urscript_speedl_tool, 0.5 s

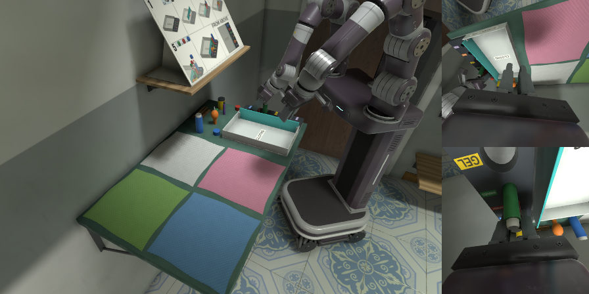R 161 638 1077, -45 86 23, -46 0 -89, 26. L 218 488 755, -22 93 30, -80 1 -60, 15. Base. Camera 704, -1 64 77, 100 1 0

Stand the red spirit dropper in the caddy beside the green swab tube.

speedl(in_tool([0.000, -0.002, 0.000, 0.00, 0.00, 0.00]), a=5) # right
rq_move(131) # right
speedl(in_tool([0.000, 0.000, 0.000, 0.00, 0.00, 0.00]), a=5) # left
rq_move(214) # left
set_base([0.000, 0.000, 0.000])
